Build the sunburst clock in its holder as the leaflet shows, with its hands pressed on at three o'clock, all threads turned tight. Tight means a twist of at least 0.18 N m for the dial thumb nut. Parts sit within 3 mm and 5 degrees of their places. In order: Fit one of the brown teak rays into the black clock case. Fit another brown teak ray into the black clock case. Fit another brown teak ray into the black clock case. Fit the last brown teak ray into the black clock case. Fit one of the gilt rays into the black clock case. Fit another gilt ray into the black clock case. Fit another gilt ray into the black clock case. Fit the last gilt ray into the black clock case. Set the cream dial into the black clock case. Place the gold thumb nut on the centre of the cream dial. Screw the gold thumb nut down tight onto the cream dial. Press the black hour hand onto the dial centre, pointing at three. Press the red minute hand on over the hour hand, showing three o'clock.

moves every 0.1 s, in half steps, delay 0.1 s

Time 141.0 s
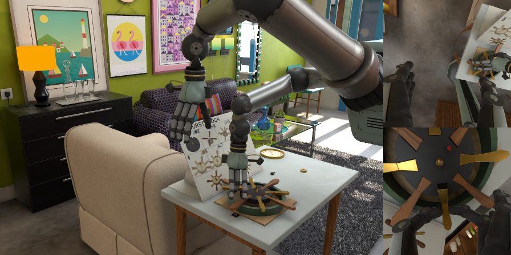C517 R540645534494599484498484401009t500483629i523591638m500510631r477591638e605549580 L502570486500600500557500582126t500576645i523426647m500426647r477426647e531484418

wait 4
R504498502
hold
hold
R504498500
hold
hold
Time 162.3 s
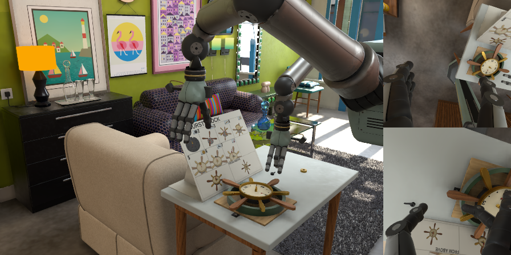C517 R589632566499600497460497408062t500452645i523602629m500532633r477603629e634522610 L502571486500600500557500582126t500576645i523426647m500426647r477426647e531485418

R567520571498458500500t500509490m500497499e580500535
R569524569500458500500t500510487e584522531
R567524569500456500500t500510490e592532529
R567526569500456500500t500506498m500496499e594536523
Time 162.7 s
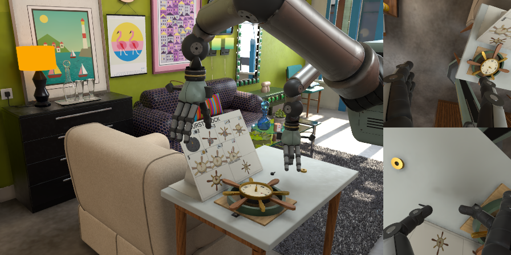C517 R604637581499600496490496401046t500465633i523602629m500528631r477603629e653523618 L503571486500600500557500582126t500576645i523426647m500426647r477426647e531485418

R567528569500454500500t500504503i500496503m500487495r500496503e586530515
R567530565498454498500t500496502i500500499m500501500r500500499e582530509 Le496498506
R565530563498456500500t500500498i500501499m500503501r500501499e576526503 Le496498508
R563530561500456500500t500501497e572526499
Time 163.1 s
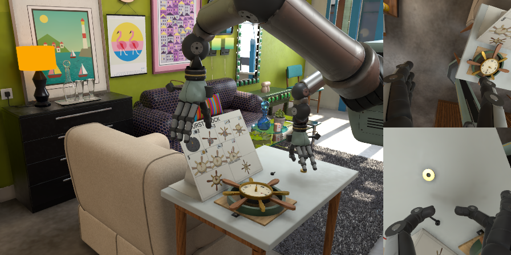C517 R616642594501600495520495402035t500469632i523600631m500521628r477600631e673530622 L503570486500600500557500582126t500576645i523426647m500426647r477426647e531485418

R551528549500462500500e552522497
R538524533500470500500t500503499i500498502m500493498r500498502
R522520520500482500500t500501499i500500501m500501500r500500501
R510516508
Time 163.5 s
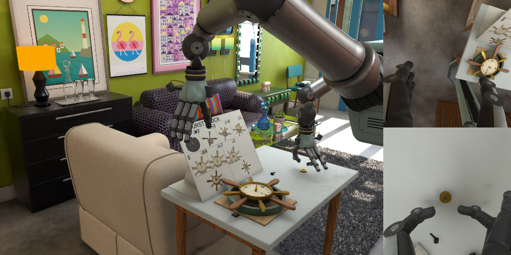C517 R629650606502600495548495413037t500470629i523602629m500525630r477602629e685534621 L503570486500600500557500582126t500576645i523426647m500426647r477426647e531485418

R502508502502498500500m500504501
R500504498
Ri500501499
hold
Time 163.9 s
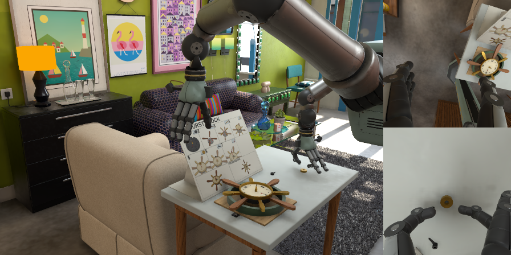C517 R629652607503600496550495414040t500470629i523601630m500527630r477602630e685535621 L503570486500600500557500582126t500576645i523426647m500426647r477426647e531485418

hold
hold
hold
R500498498
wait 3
R502512498
R502526498
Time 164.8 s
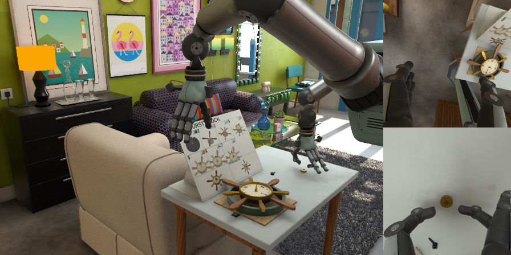C517 R629652607503600496550495413040t500470629i523601630m500528630r477601630e685535621 L503570486500600500557500582126t500576645i523426647m500426647r477426647e531485418

R504530498
R502526498
R502516496
R500506498
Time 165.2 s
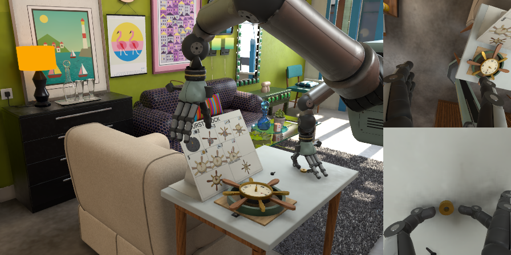C517 R629658606503600496550495413040t500470629i523601630m500528630r477601630e683538621 L503570486500600500557500582126t500576645i523426647m500426647r477426647e531485418

R502502498
hold
Rt500500501
R502500498498500500500
hold
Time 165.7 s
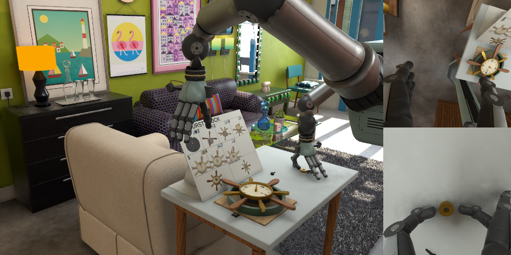C517 R629659606503600496550495413040t500470628i523601630m500528630r477601630e683539621 L503570486500600500557500582126t500576645i523426647m500426647r477426647e531485418

hold
Rt500502501m500498500
R502500498t500505500m500495500
hold
Rm500495500
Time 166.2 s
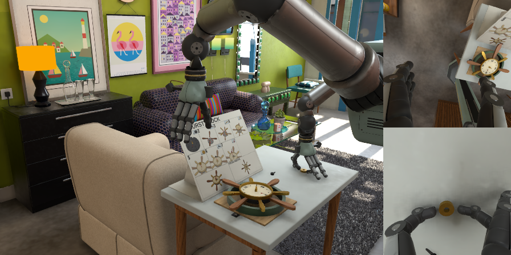C517 R629659606502600496550495413035t500472629i523601630m500525630r477601630e683539621 L503570486500600500557500582126t500576645i523426647m500426647r477426647e531485418

Rt500503500m500495500
Rm500495500
Rt500503500m500495500
Rt500503500m500495500
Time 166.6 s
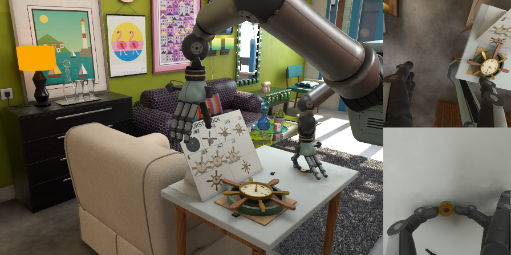C517 R629659606502600495550495413027t500475628i523601630m500520630r477601630e683539621 L503570486500600500557500582126t500576645i523426647m500426647r477426647e531485418

R502498500t500499500m500499500
Rt500501500i500499500m500497499r500499500
Ri500498502r500498502
Rt500503499i500497503m500496498r500497503
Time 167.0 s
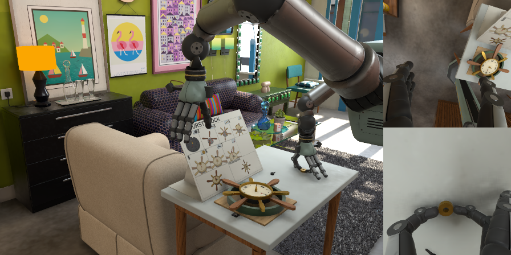C517 R629658606503600495550495413025t500476629i523600632m500518631r477600632e683539621 L503570486500600500557500582126t500576645i523426647m500426647r477426647e531485418

Ri500498501r500498502
Ri500498501
Ri500498501
Ri500495504r500499501
hold
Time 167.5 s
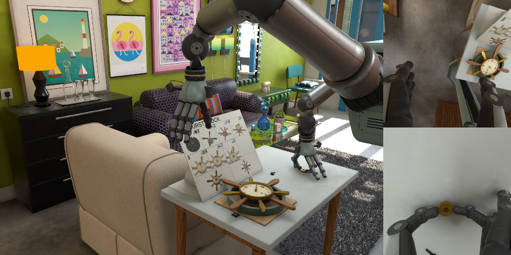C517 R629659606503600495550495413024t500476629i523596634m500518631r477597634e683539621 L503570486500600500557500582126t500576645i523426647m500426647r477426647e531485418

hold
hold
R502488498i500500499
R500476498500498500500
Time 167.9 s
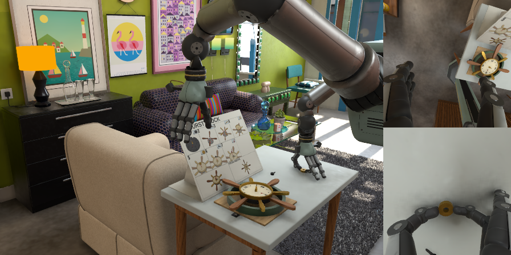C517 R629659606503600495550495413024t500476629i523592638m500518631r477596635e683539621 L503570486500600500557500582126t500576645i523426647m500426647r477426647e531485418

R494458492500488500500
R486446482502472500500i500499501
R472442466502452500500e470470504
R461446455500434500500e444470503
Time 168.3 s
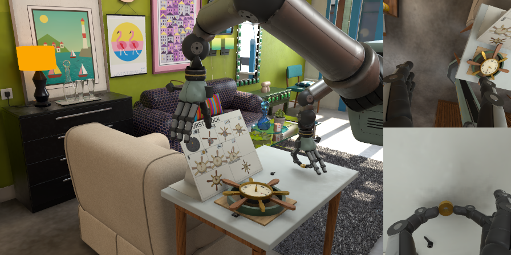C517 R628652605503600495555495417024t500476629i523592637m500518631r477596635e684535621 L503570486500600500557500582126t500576645i523426647m500426647r477426647e531485418

R453452447500422500500t500502500m500498500e432470503
R451458443500420500500m500498500e424478497
R447464439500420500500t500503501i500512491m500499502r500506494e416476493
R445468439498422500500t500505500m500497501
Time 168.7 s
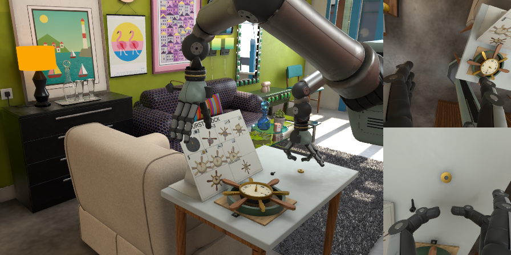C517 R619641595504600498589495455018t500478628i523591638m500514629r477596635e671529622 L503571486500600500557500582126t500576645i523426647m500426647r477426647e531485419

R443472437500424500500t500505500m500496501
R443476437500428500500t500505500m500495500
R465486460500456500500t500504500m500495500
Rt500504500m500495500
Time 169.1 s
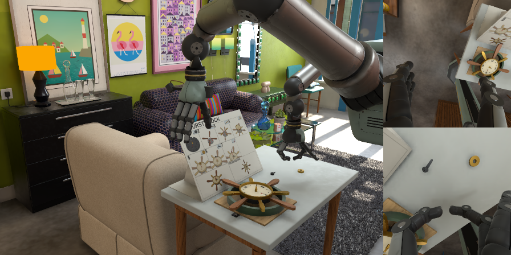C517 R605634580505600501598495519010t500483629i523602630m500511631r477598633e651525618 L503570486500600500557500582126t500576645i523426647m500426647r477426647e531484418

R504500500t500504500m500495500
Rt500504500
R502494500500500500500t500499500m500507500r500502498
R500480500t500494500m500512500
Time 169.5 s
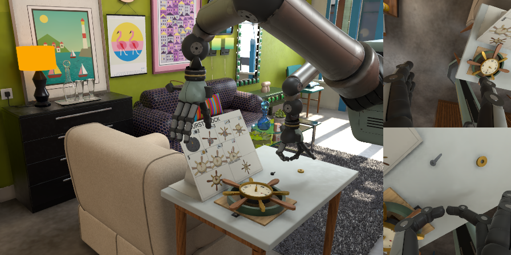C517 R604634579505600501597495525000t500487629i523602630m500505631r477598633e649525617 L503570486500600500557500582126t500576645i523426647m500426647r477426647e531484418

R504472504500508500500t500490500m500515500
R514472516500532500500t500488501m500514500r500502498
R526480532500554500500t500488501m500513500r500503497
R541498551500568500500t500490500
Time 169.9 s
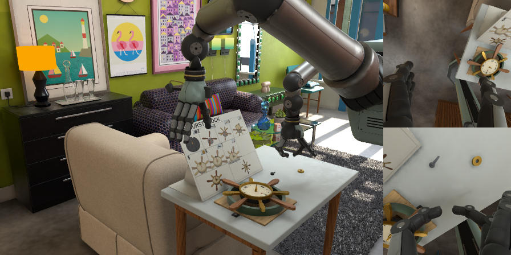C517 R604629580505600501599495515021t500480629i523602630m500519631r477596635e652522618 L502571486500600500557500582126t500576645i523426647m500426647r477426647e531484418

R553516565500576500500
R559532571500576500500r500505496e588520515
R557544571500574502500e580522507
R551554561500572500500
